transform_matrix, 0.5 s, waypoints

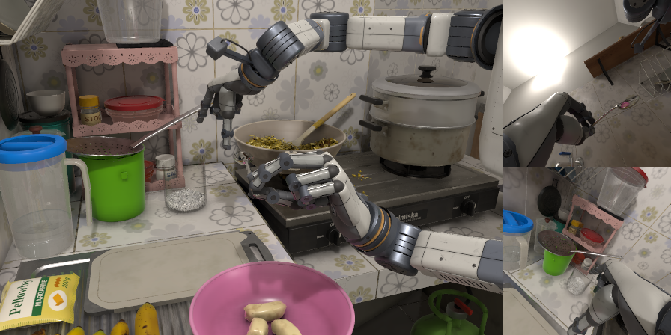R 517 -308 230, 26 -13 -96, 22 -96 19, 72, tips 15 -12 123, 16 106 124, 6 44 74, -10 40 66, -21 39 59. L 533 24 249, 99 -13 -1, -2 -10 -99, 0, tips 15 -40 125, 24 -54 125, 6 -53 125, -10 -43 56, -22 -41 51. Camera 686 485 455, -28 -89 -35, -96 30 0
right matrix: 0.941 0.222 0.257 0.517 0.261 -0.957 -0.130 -0.308 0.217 0.190 -0.957 0.230; gripper: 0.072; thumb: 0.015 -0.012 0.123; index: 0.016 0.106 0.124; middle: 0.006 0.044 0.074; ring: -0.010 0.040 0.066; little: -0.021 0.039 0.059
left matrix: -0.125 -0.020 0.992 0.533 -0.987 -0.099 -0.127 0.024 0.100 -0.995 -0.007 0.249; gripper: 0.000; thumb: 0.015 -0.040 0.125; index: 0.024 -0.054 0.125; middle: 0.006 -0.053 0.125; ring: -0.010 -0.043 0.056; little: -0.022 -0.041 0.051

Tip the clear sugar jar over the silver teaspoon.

right matrix: 0.906 -0.125 0.404 0.519 -0.033 -0.973 -0.227 -0.352 0.422 0.193 -0.886 0.205; gripper: 0.071; thumb: 0.016 -0.012 0.123
left matrix: -0.124 -0.019 0.992 0.533 -0.987 -0.098 -0.125 0.025 0.100 -0.995 -0.006 0.248; thumb: 0.016 -0.050 0.122; index: 0.023 -0.050 0.124; middle: 0.005 -0.046 0.121; ring: -0.011 -0.043 0.056; little: -0.021 -0.041 0.051
